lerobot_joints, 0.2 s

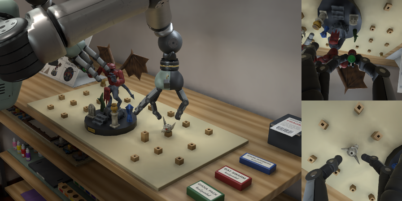R joints 112 15 -133 82 -67 29 16, 573 -187 87, -13 -12 -98, -71 71 0, 42, tips 0 -31 145, 23 103 129, 0 29 147, -23 102 129. L joints 135 11 -113 140 -69 -6 132, 434 64 211, 53 2 -85, -11 99 -4, 11, tips 0 15 145, 23 -77 145, 0 -14 146, -23 -77 145. Torso joints 711. Base. Camera -264 -1044 638, 61 69 -39, 75 -66 0
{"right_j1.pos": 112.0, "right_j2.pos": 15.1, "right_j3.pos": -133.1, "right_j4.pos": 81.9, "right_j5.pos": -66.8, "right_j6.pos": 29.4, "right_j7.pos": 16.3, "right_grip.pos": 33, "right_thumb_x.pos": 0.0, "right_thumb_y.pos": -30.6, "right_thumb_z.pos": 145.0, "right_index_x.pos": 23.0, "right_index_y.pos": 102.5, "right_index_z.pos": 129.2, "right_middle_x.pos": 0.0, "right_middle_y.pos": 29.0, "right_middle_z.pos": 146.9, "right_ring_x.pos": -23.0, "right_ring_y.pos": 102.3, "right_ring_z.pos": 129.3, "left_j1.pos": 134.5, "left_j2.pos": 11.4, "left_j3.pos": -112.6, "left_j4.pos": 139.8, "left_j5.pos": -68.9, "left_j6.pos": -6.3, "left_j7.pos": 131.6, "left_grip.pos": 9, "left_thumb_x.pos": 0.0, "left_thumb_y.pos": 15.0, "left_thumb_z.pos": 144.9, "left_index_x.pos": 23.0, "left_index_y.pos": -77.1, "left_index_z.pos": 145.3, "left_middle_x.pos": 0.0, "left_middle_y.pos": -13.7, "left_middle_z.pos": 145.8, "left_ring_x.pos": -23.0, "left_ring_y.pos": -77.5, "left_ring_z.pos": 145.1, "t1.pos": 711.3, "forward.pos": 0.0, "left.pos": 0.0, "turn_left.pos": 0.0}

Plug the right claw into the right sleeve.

{"right_j1.pos": 111.8, "right_j2.pos": 15.0, "right_j3.pos": -133.1, "right_j4.pos": 81.6, "right_j5.pos": -66.7, "right_j6.pos": 29.4, "right_j7.pos": 16.2, "right_grip.pos": 33, "right_thumb_x.pos": 0.0, "right_thumb_y.pos": -30.3, "right_thumb_z.pos": 144.9, "right_index_x.pos": 23.0, "right_index_y.pos": 102.4, "right_index_z.pos": 129.3, "right_middle_x.pos": 0.0, "right_middle_y.pos": 29.1, "right_middle_z.pos": 146.8, "right_ring_x.pos": -23.0, "right_ring_y.pos": 102.3, "right_ring_z.pos": 129.3, "left_j1.pos": 135.0, "left_j2.pos": 11.1, "left_j3.pos": -113.3, "left_j4.pos": 139.7, "left_j5.pos": -67.9, "left_j6.pos": -6.4, "left_j7.pos": 131.6, "left_grip.pos": 0, "left_thumb_x.pos": 0.0, "left_thumb_y.pos": 7.0, "left_thumb_z.pos": 141.9, "left_index_x.pos": 23.0, "left_index_y.pos": -77.2, "left_index_z.pos": 145.2, "left_middle_x.pos": 0.0, "left_middle_y.pos": -2.7, "left_middle_z.pos": 141.8, "left_ring_x.pos": -23.0, "left_ring_y.pos": -77.5, "left_ring_z.pos": 145.1, "t1.pos": 712.1, "forward.pos": 0.1, "left.pos": 0.0, "turn_left.pos": 0.0}
